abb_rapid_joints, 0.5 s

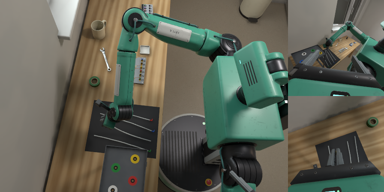R joints 103 11 -122 104 -114 68 115, 594 -20 159, 46 -12 -88, -24 -97 0, 5. L joints 15 68 75 139 -37 89 22, 204 316 596, 53 -77 -35, -81 -58 6, 110. Torso joints 618. Camera 462 369 1364, -5 -40 -92, -100 -2 6
T_ROB_R: MoveAbsJ [102.8,11.3,-122.4,103.7,-114.2,67.7,115.2], vmax, fine, tool0;
T_ROB_R: g_MoveTo 4.7;
T_ROB_L: MoveAbsJ [14.8,68.3,74.7,138.8,-37.0,88.9,21.5], vmax, fine, tool0;
T_ROB_L: g_MoveTo 110.0;
Set_torso [617.8];

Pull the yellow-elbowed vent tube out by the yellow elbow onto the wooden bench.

T_ROB_R: MoveAbsJ [92.8,9.6,-126.0,90.5,-117.3,59.6,110.1], vmax, fine, tool0;
T_ROB_R: g_MoveTo 0.0;
T_ROB_L: MoveAbsJ [14.8,67.7,74.9,139.1,-36.9,89.2,21.5], vmax, fine, tool0;
Set_torso [621.2];
